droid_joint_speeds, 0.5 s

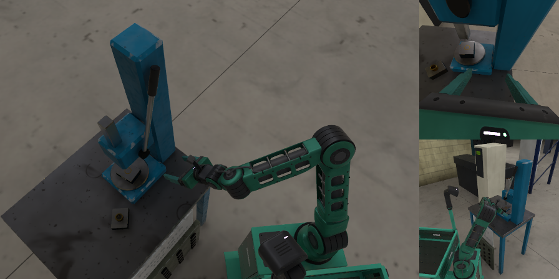R joints -12 26 80 114 48 6 8, 574 518 177, 47 54 -70, 70 -71 -7, 100. Camera 66 482 1382, 46 -8 -88, -10 -99 4

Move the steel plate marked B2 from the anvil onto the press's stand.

[-0.63, 0.39, -0.41, -0.38, 0.10, -0.43, -0.32, 0.22]
